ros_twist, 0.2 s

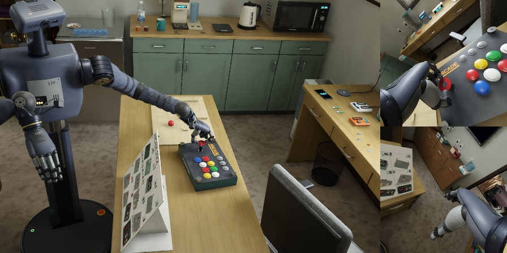R 500 -34 352, 0 0 -100, 97 26 0, 96, tips 15 -12 123, 21 106 124, 4 106 125, -13 107 122, -28 104 102. L 231 664 93, 0 0 -100, -15 -99 0, 20, tips 17 -23 107, 17 -70 108, 6 -44 64, -10 -42 57, -21 -41 52. Base. Camera 1470 -32 1130, -74 38 -55, 41 91 7

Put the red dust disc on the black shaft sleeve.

right_twist: {linear: {x: 0.000, y: 0.000, z: 0.000}, angular: {x: 0.00, y: 0.00, z: 0.00}}
right_gripper: {position: 0.096}
right_thumb: {thumb_x: 0.000, thumb_y: 0.000, thumb_z: 0.000}
right_index: {index_x: 0.000, index_y: 0.000, index_z: 0.000}
right_middle: {middle_x: 0.000, middle_y: 0.000, middle_z: 0.000}
right_ring: {ring_x: 0.000, ring_y: 0.000, ring_z: 0.000}
right_little: {little_x: 0.000, little_y: 0.000, little_z: 0.000}
left_twist: {linear: {x: -0.001, y: -0.003, z: -0.016}, angular: {x: -0.33, y: -0.01, z: 0.00}}
left_gripper: {position: 0.004}
left_thumb: {thumb_x: 0.000, thumb_y: 0.000, thumb_z: 0.000}
left_index: {index_x: 0.000, index_y: 0.000, index_z: 0.000}
left_middle: {middle_x: 0.000, middle_y: 0.000, middle_z: 0.000}
left_ring: {ring_x: 0.000, ring_y: 0.000, ring_z: 0.000}
left_little: {little_x: 0.000, little_y: 0.000, little_z: 0.000}
cmd_vel: {linear: {x: 0.000, y: 0.000}, angular: {z: 0.00}}
